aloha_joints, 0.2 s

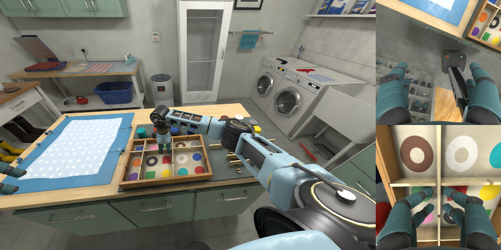R joints 69 23 -73 71 -110 91 65, 549 -117 49, -2 2 -100, -94 34 3, 18, tips 19 -17 131, 19 17 131, -19 17 131, -19 -17 131. L joints 134 67 -103 112 -63 109 -42, 383 287 339, 0 0 -100, 0 -100 0, 112, tips 19 66 131, 19 -66 131, -19 -66 131, -19 66 131. Torso joints 735. Base. Head -26 41. Camera 130 -36 583, 67 -34 -66, -45 -90 0
[2.343, 1.172, -1.805, 1.958, -1.106, 1.899, -0.740, 1.00, 0.019, 0.066, 0.131, 0.019, -0.066, 0.131, -0.019, -0.066, 0.131, -0.019, 0.066, 0.131, 1.196, 0.404, -1.272, 1.248, -1.914, 1.589, 1.136, 0.16, 0.019, -0.017, 0.131, 0.019, 0.017, 0.131, -0.019, 0.017, 0.131, -0.019, -0.017, 0.131, 0.735, 0.000, 0.000, 0.000, -0.462, 0.719]

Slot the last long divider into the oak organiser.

[2.343, 1.172, -1.805, 1.958, -1.106, 1.899, -0.740, 1.00, 0.019, 0.066, 0.131, 0.019, -0.066, 0.131, -0.019, -0.066, 0.131, -0.019, 0.066, 0.131, 1.212, 0.409, -1.264, 1.262, -1.904, 1.610, 1.143, 0.16, 0.019, -0.017, 0.131, 0.019, 0.017, 0.131, -0.019, 0.018, 0.131, -0.019, -0.017, 0.131, 0.735, 0.000, 0.000, 0.000, -0.462, 0.719]
